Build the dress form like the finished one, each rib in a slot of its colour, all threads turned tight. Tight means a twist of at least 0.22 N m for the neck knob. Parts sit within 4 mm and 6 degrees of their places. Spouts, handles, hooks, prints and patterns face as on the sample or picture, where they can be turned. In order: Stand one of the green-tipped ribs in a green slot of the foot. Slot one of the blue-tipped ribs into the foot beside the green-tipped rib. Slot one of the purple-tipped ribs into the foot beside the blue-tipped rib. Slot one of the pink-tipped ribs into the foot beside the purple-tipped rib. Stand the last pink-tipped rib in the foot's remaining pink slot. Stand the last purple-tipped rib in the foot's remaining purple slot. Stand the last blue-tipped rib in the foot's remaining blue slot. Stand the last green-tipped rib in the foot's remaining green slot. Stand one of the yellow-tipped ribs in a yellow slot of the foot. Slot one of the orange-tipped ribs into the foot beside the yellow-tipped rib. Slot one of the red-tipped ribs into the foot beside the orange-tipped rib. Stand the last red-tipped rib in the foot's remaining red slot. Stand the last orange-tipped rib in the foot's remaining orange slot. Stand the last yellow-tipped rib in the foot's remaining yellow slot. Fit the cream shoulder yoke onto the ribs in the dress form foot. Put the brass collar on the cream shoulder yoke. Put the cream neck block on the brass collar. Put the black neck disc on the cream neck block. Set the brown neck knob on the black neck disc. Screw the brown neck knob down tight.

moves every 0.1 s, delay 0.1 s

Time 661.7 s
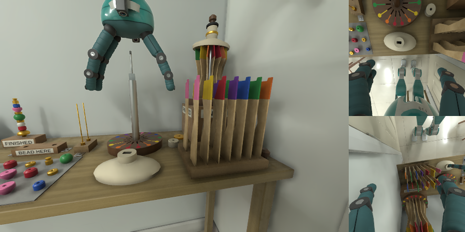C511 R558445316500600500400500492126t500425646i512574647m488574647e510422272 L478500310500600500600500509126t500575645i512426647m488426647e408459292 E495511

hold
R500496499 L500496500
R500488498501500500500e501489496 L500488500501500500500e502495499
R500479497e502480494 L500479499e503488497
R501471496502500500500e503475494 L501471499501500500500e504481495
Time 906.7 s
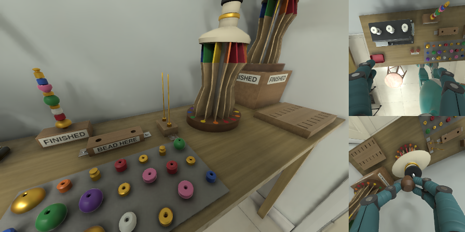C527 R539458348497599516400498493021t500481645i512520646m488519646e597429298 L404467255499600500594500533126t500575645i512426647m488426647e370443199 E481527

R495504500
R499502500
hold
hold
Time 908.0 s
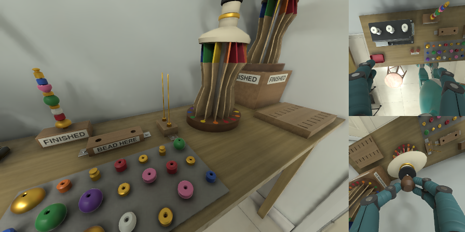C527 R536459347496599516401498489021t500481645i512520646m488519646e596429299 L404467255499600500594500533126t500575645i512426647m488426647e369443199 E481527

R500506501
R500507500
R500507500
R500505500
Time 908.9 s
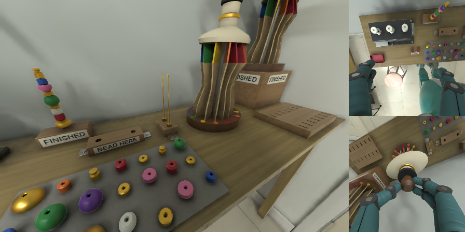C527 R536463348496599516401497489021t500481645i512520646m488519646e597430299 L404467255499600500594500533126t500575645i512426647m488426647e370443199 E481527

R500501500499489500500t500499500i500501500m500501500
R500501501499480500500t500498500i500502500m500503500
R501501501499465499500t500497500i500503500m500504500
R500500501499453499500t500496500i500504500m500505500e501504501
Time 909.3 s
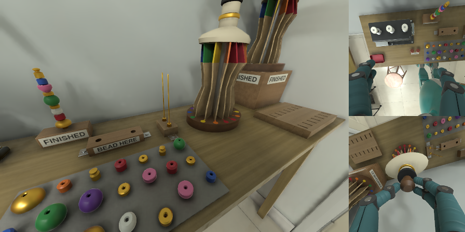C527 R535463348493599514404497472026t500478645i512522647m488521646e597431300 L404467255499600500594500533126t500575645i512426647m488426647e370443199 E481527

R500500502499447500500t500496500m500504500
R499499502500445500500t500497500
R499500502500445499500
R498500501500446498500e490501506
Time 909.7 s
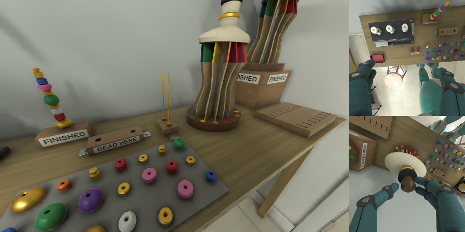C527 R535463348488599506440497420034t500474645i512526647m488525646e597433301 L404467255499600500594500533126t500575645i512426647m488426647e369443199 E481527

R498500501501446499500
R498500500501445499500
R499501500501445499500
R498500500501446499500e489499505
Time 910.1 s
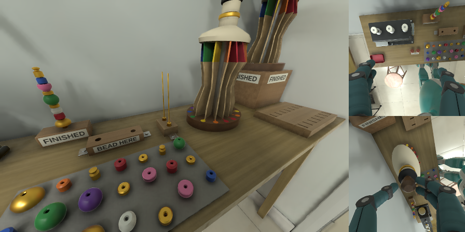C527 R535463348490599496527498404036t500473645i512526647m488526646e592434305 L404467255499600500594500533126t500575645i512426647m488426647e369443200 E481527

R498500500502446499500e490492501
R499499499502446500500e492490499
R499500499502445500500e494489497
R499500499502445500500
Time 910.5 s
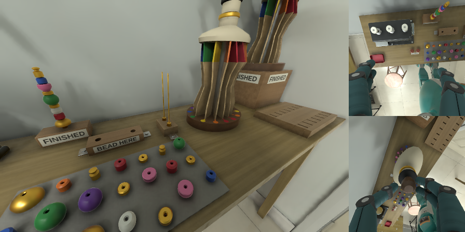C527 R534463348497600492588499452036t500473645i512526647m488526646e588432306 L404467255499600500594500533126t500575645i512426647m488426647e369443200 E481527

R500500498502445501500e498494498
R500501498501446501500
R500499498502446501500e502500499
R501500499502445502500
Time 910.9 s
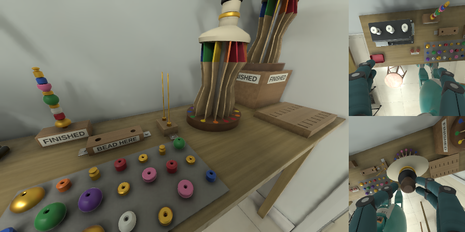C527 R534463348502600494598499522036t500473645i512526647m488526646e587430305 L404467255499600500594500533126t500575645i512426647m488426647e369443199 E481527

R502500499501445502500
R502501499500446502500e505503499
R501500500500446502500e504498497
R501500500500446502500e504497496
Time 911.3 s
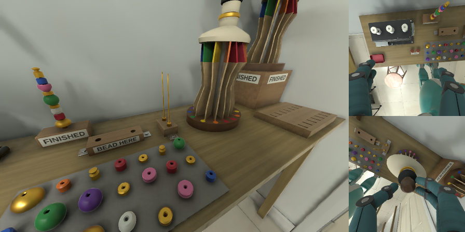C527 R535463347503600499542500591036t500473645i512526647m488526646e588431305 L404467255499600500594500533126t500575645i512426647m488426647e369443199 E481527

R501500500500446502500
R502500500500446502500
R502500501499445502500
R501500501499449501500e501503501
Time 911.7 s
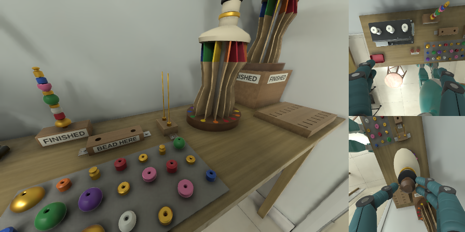C527 R535462347501600501464500593036t500473645i512526647m488526646e590432304 L404467255499600500594500533126t500575645i512426647m488426647e369443199 E481527

R500500501500469501500
R500500500500489501500
R500501500
hold
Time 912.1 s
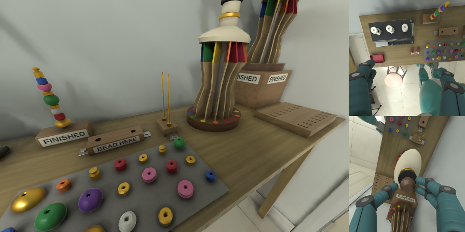C527 R536463347500600500424500565036t500473645i512526647m488526646e591433305 L404467255499600500594500533126t500575645i512426647m488426647e369443199 E481527

Rt500503500i500495499m500496500
R499499500500501500500t500504500
R498498501500502500500t500504500i500495500m500496500
R498498501500502500500t500504500i500496500m500496500
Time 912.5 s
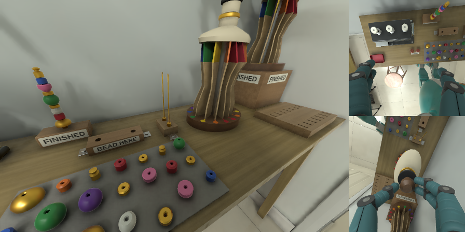C527 R535463348499600500425500566029t500476645i512522646m488523646e590433305 L404467255499600500594500533126t500575645i512426647m488426647e369443199 E481527

R499499501500503500500t500499500i500496500m500496500
R500500500500504500500i500495500m500496500
R500500500500505500500m500496500
R500500500500509499500i500501500m500496500
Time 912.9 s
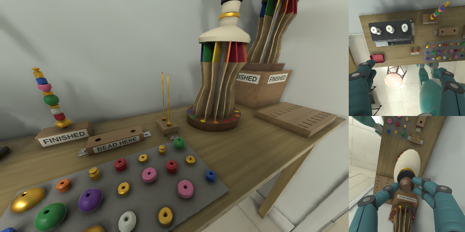C527 R535462348499600500428500569027t500475645i512519647m488519646e590432305 L404467255499600500594500533126t500575645i512426647m488426647e369443199 E481527

R500500500500516499500t500507499i500496499m500496499
R500500500500531500500t500520493i500486495m500487495
R500500500500545500500t500525489i500481492m500482492
R500500500500552500500e501494496
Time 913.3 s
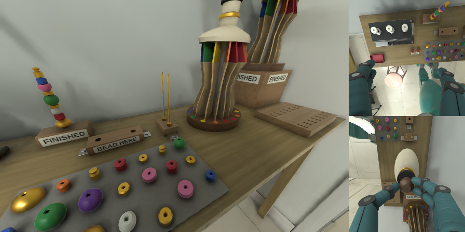C527 R535462348500600500456500590022t500477645i512517646m488517646e589432305 L404467255499600500594500533126t500575645i512426647m488426647e369443199 E481527

R500500500500553500500t500524490i500481493m500481493
R500500500500554500500t500524490i500481493
R500500500499554500500t500525489i500481492m500480492
R499500500499554499500i500480492e499494497
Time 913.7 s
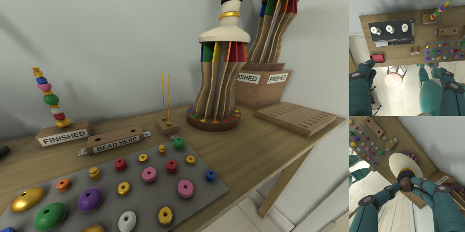C527 R535462348499600500533500594021t500478645i512517646m488517646e590430304 L404467255499600500594500533126t500575645i512426647m488426647e369443199 E481527

R499500500500554499500
R499500500500553500500
R499500500500553500500t500527488i500479491m500479491
R499500500500553500500t500530486i500477490m500476490e500494496
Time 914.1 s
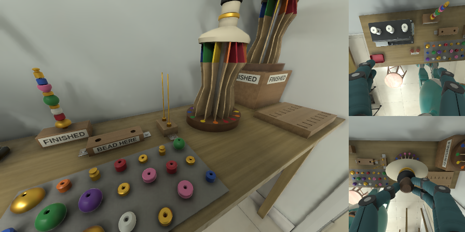C527 R535463348500600500591500542021t500478645i512516646m488517646e590429303 L404467255499600500594500533126t500575645i512426647m488426647e369443199 E481527

R499500500500554500500t500532483i500474488m500474488
R499500500500554500500
R499500500499553500500t500532484
R499500500499553500500e498493497
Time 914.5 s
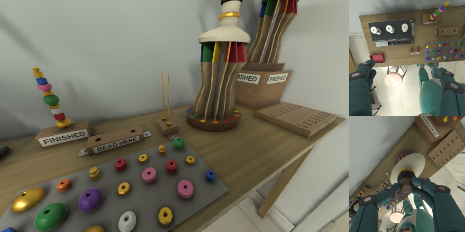C527 R535463348500600501594500465021t500479644i512517646m488517646e590426301 L404467255499600500594500533126t500575645i512426647m488426647e369443199 E481527

R499500500500553500500
R499500500500554499500
R499500500500553500500
R499500501500554500500e498494496
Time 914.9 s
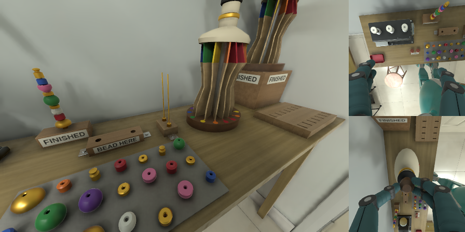C527 R535463348501600500540500408021t500479644i512517646m488517646e589424300 L404467255499600500594500533126t500575645i512426647m488426647e369443199 E481527

R499500501500553500500
R499500500500553499500
R499500501500553499500
R499500501500554500500e498492496
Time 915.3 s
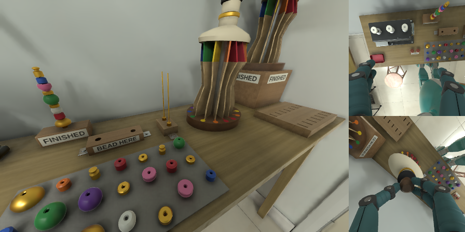C527 R535462348501600500463500407021t500479644i512517646m488517646e589422299 L404467255499600500594500533126t500575645i512426647m488426647e369443200 E481527

R499500501500554500500
R499500501500553500500
R499500501500553500500
R499500501500553499500e497493495
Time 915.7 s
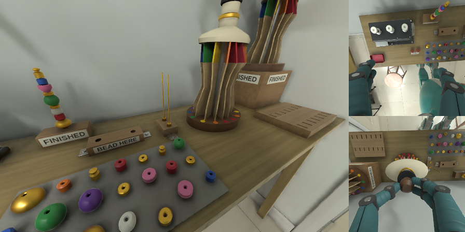C527 R535463348500600500408500461021t500479644i512517646m488517646e588420298 L404467255499600500594500533126t500575645i512426647m488426647e369443199 E481527

R499500501500553499500
R499500501500554500500e500499499
R499500501500550500500
R500500501500531500500
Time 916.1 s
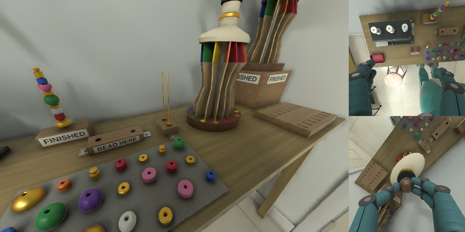C527 R535463348500600500408500538021t500479645i512516646m488517646e587418296 L404467255499600500594500533126t500575645i512426647m488426647e369443199 E481527

R499500501500511500500
hold
hold
R499500501500498500500t500517494i500487495m500486495
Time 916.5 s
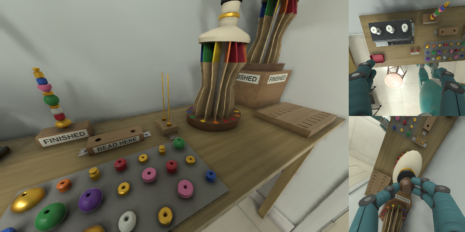C527 R535463348500600500416500555021t500479645i512516646m488517646e587417296 L404467255499600500594500533126t500575645i512426647m488426647e369443199 E481527

R499500501500495500500t500499500i500499500m500499500
R500500500500488500500t500499500i500501500m500501500
R500501500500479500500t500498500i500503500m500503500
R500501500500465500500t500498500i500504500m500504500
